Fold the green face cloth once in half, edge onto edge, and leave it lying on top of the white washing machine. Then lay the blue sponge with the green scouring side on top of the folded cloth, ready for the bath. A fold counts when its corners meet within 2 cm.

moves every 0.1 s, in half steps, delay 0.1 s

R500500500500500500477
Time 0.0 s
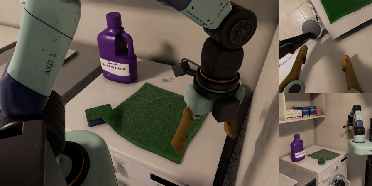C538 R526590324500600500596500529100e482507313

R495506518500504500500
R488516549500512500460
R484524573500516500460
R480528585500520500460
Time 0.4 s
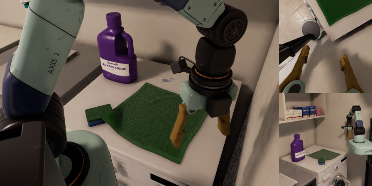C538 R524592331500600500597500524079e483508315

R478530589502522500473
R478530589502522500500
R480528585502520500500
R482526579502518500500
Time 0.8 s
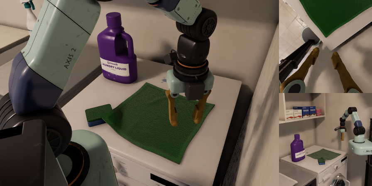C538 R520598349500600499600500510038e485511324

R487520557502514500500
R493510528
hold
hold
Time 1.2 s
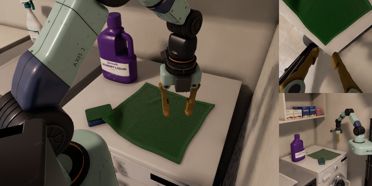C538 R518601359500600499600500502038e486515330

R500498498
hold
hold
R500508500e500508500
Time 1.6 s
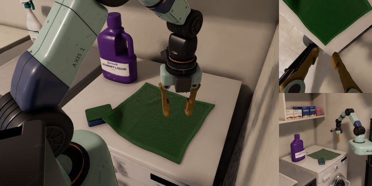C538 R518601358500600500600500502038e486515330

R500522500e500522500
R500536500e500536500
R500546500e502544500
R500554500e504548502
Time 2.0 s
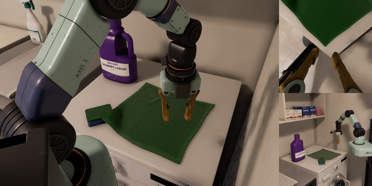C538 R518607358500600500600500502038e486519330

R500550500e502546502
R500548500e502544500
R500542500e500542500
R500540500e500542498
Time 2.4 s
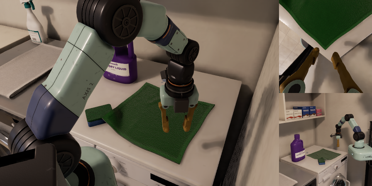C538 R518617358500600500600500502038e486529331

R500542500e500544500
R500544500e500544500
R500544500e500544500
R500542500e500542498
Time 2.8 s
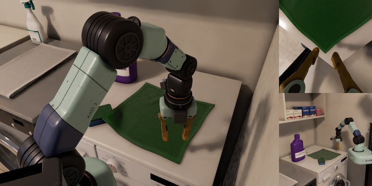C538 R518626358500600500600500502038e486538331

R500542500e500542498
R500540500e500542498
R500534500e498540498
R500524500e496532496
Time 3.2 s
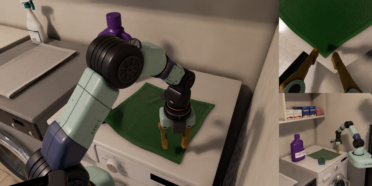C538 R518635358500600500600500502038e486547331

hold
hold
hold
hold
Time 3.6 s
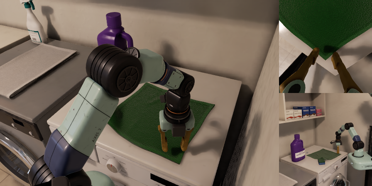C538 R518637358500600500600500502038e486551330

hold
R500508500
R502520500
R502526500
R502526500502502502500
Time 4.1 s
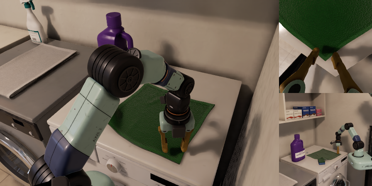C538 R518640358500600500600500502038e487552331

R500520500
R500512500
R500506500
R500506500498500500492
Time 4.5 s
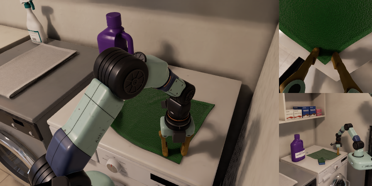C538 R519642358499600501600501501038e488553332

R496506500
R494506500500500500490
R490504499
R488504499
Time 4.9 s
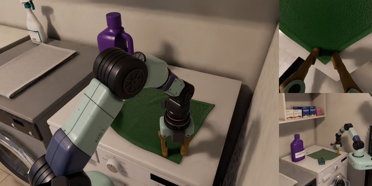C538 R518643358500600501600500501038e488553332

R488504501500500500490
R490504501498500500490
R490504501498500500491
R490504501500500500491
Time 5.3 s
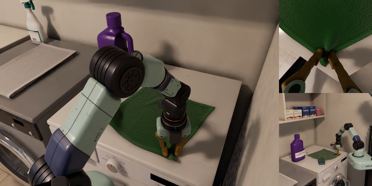C538 R516643358500600500600500501014e486552332

R492502500500500500495
R494502500
R496504500
hold
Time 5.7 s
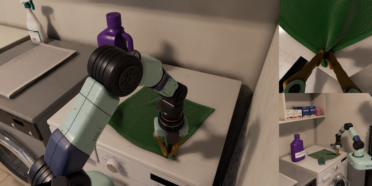C538 R515643358500600500600500501004e486551332

hold
hold
R500504500
R500506500
hold
R498504500
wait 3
R510498494500494502500
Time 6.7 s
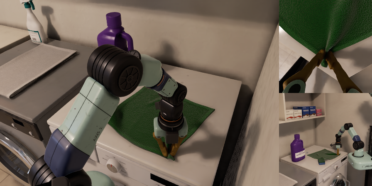C538 R514643358500600500600500501004e486551332

R521494487500490502500
R533494480500488500500
R535496476500488498500
R535498478500488498500
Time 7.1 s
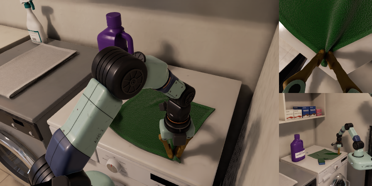C538 R519642355499600501600501508004e488552330

R531500480500490498500
R519500489498494500500
hold
R500500500
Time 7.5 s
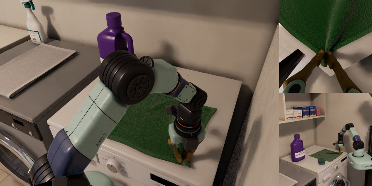C538 R524642352499600500599501513004e490553328

hold
hold
R494470502498512498500
R488442505496526496500
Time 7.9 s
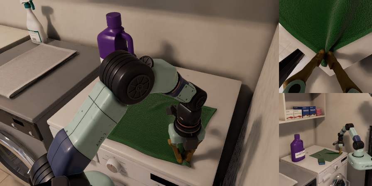C538 R524642352499600500599501512004e490553329

R476430509496534494500
R469434514494536494500
R457440518494538496500
R449448521494538496500
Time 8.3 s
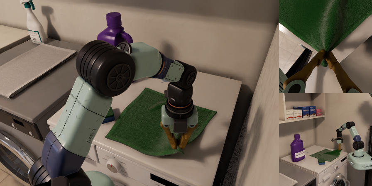C538 R519628354504600496599496489004e483547327

R443458525496538494500
R437466525496538494500
R431478528496538494500
R431488528496538494500
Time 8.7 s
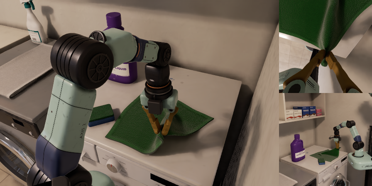C538 R507619359507599491593490463004e475544326

R443498523492532490500
R457504518485526487500
R465508514481524483500
R467510514481522481500
